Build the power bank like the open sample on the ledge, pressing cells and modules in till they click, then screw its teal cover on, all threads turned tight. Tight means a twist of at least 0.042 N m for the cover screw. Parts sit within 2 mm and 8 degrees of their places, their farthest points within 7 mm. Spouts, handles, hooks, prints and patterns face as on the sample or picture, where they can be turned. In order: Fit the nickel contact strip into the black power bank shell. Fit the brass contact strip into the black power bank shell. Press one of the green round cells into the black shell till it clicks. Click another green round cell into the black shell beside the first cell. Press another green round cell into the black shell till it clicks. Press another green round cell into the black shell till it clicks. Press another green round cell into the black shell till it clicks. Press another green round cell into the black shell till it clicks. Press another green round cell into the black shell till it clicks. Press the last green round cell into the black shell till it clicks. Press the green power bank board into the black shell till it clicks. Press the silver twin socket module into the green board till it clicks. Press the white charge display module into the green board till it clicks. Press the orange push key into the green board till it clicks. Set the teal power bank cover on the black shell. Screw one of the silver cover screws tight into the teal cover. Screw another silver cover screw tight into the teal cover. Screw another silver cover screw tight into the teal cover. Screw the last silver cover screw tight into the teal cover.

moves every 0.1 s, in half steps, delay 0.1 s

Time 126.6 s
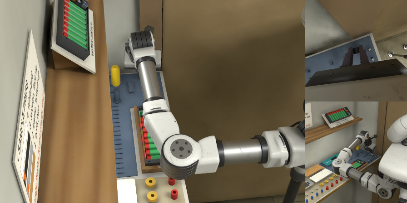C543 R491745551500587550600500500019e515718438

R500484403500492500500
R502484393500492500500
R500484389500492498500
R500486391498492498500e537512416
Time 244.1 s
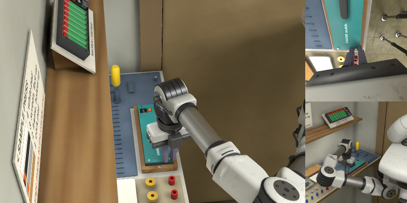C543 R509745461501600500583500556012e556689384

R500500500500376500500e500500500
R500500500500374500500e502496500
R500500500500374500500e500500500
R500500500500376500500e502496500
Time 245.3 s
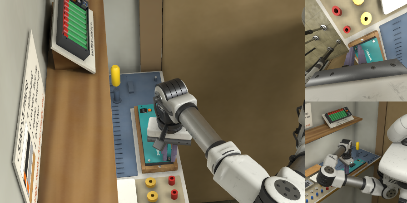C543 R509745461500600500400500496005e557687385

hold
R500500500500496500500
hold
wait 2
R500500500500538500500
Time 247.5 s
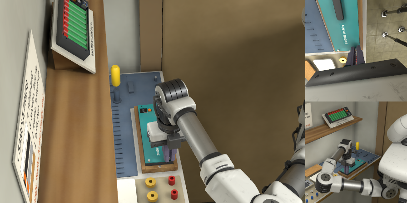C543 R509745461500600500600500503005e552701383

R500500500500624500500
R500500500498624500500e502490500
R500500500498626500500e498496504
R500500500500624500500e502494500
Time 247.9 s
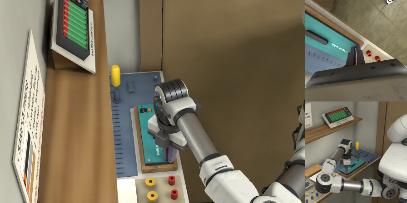C543 R509745461500600500565499424005e552700383

R500500500500624500500e500498502
R500500500500624500500e498506500
R500500500500624500500e502494500
R500500500500614500500
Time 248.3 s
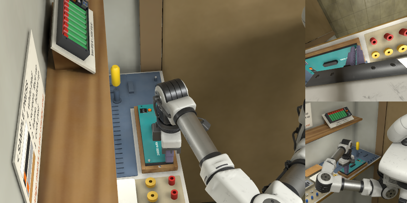C543 R509745461500600500481500402005e552700383

R500500500500596500510
R500500500500558500507
hold
hold
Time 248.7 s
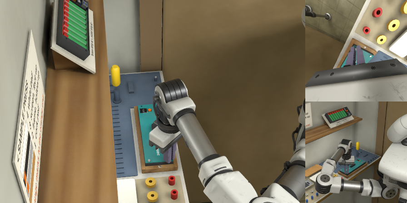C543 R509745461500600500432500427015e551703383

R500500500500494500500
R500500500500462500500
R500500500500426500500
R500500500500398500500
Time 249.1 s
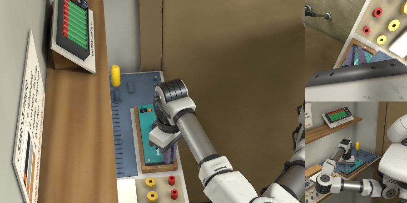C543 R509745461500600500446500416012e552701383

R500500500500384500500e516452504
R500500500500376500500
R500498500500374500500
R500500500500374500500
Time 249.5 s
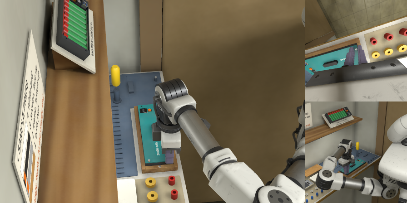C543 R509745461500600499526499403012e555691384

R500500500500376500500e508484499
R500500500500376500500e501504496
R500500500502376500500e498508498
R500500500500376500500e500500500
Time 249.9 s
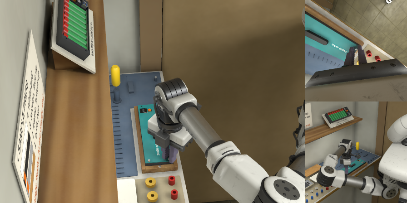C543 R509745461501600499592499460012e556689384

R500500500500376500500e500500500
R500500500500374500500e500500500
R500500500500374500500e502496500
R500500500500376500500e502498500
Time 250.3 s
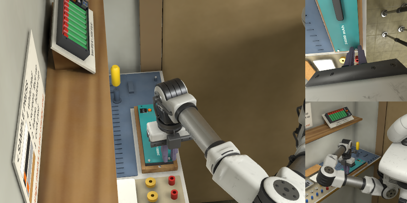C543 R509745461501600500589500546012e556688384

R500500500500376500500e502498500
R500500500500374500500e498508498
R500500500500374500500e500500500
R500500500500376500500e498502500
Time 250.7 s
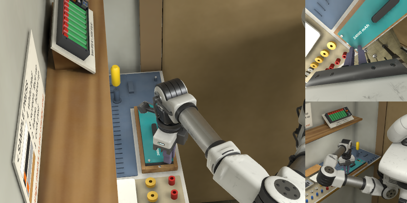C543 R509745461501600500519500598012e556689384

R500500500500376500500e502494500
R500500500500376500500e500502500
R500500500500374500500e502496502
R500500500500374500500e496508499
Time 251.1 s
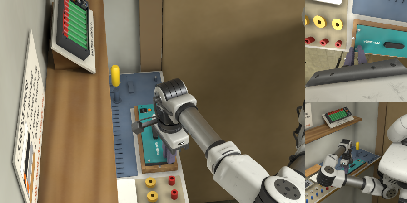C543 R509745461501600500435500576012e557688384

R500500500500378500488e499494504
R500500500500388500500
R500500500500404500500
R502500500500442500500
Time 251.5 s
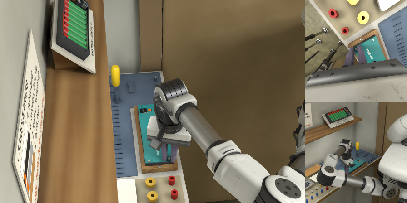C543 R509745461500600500400500503006e558684385

R500500500
hold
hold
hold
hold
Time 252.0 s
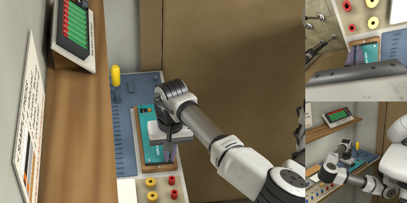C543 R509745461500600500401500486005e559683386

R500500500500536500500e491522495
R500500500500576500500
R500500500500604500500
R500500500500618500500
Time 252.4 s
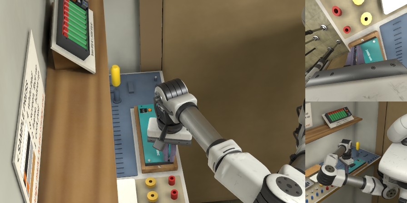C543 R509745461500600500405500531005e557688384

R500500500500624500500e480552495
R500500500500624500500
R500500500500624500500
R500500500500624500500
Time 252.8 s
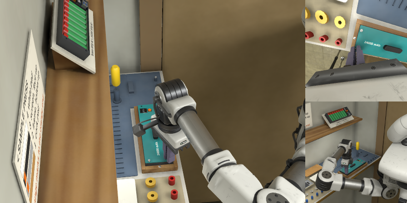C543 R509745461500600500464500593005e553698383

R500500500500624500500e496510499
R500500500500624500500
R500500500500626500500e502494500
R500500500500626500500
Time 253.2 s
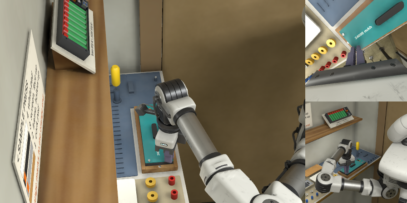C543 R509745461500600500551500586005e552701383

R500500500500624500500e500500500
R500500500500624500500e502494500
R500500500500624500500
R500500500500626500500e502498498
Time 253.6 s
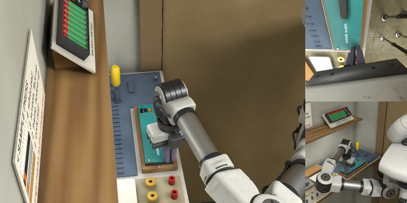C543 R509745461500600500599500515005e552701383

R500500500500626500500
R500500500500624500500e502494500
R500500500500624500500e500500500
R500500500500624500500e502494500
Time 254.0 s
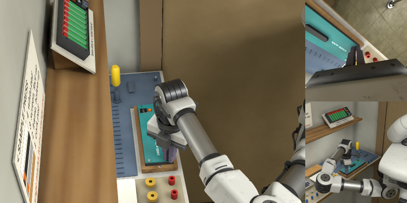C543 R509745461500600500573500432005e552701383

R500500500500626500500e500500500
R500500500500626500500e500500500
R500500500500626500500e500496502
R500500500500622500500
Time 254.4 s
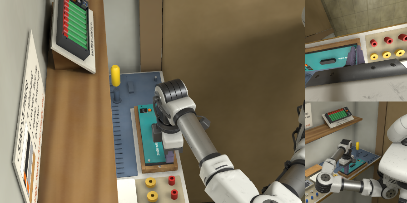C543 R509745461501600500492500400005e552701383

R500500500500612500500
R500500500500594500510
R500500500500558500507
hold
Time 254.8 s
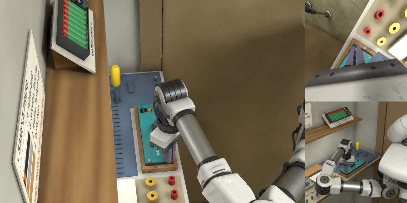C543 R509745461501600500433500426005e550706383

hold
hold
R500500500500500500500
R500500500500494500500
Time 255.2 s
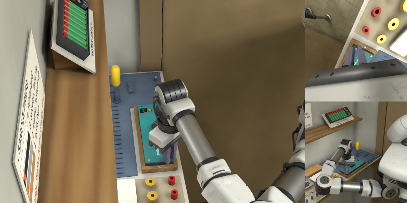C543 R509745461501600500432500427012e550706383

R500500500500462500500
R500500500500426500500
R500500500500398500500e512460502
R500500500500384500500
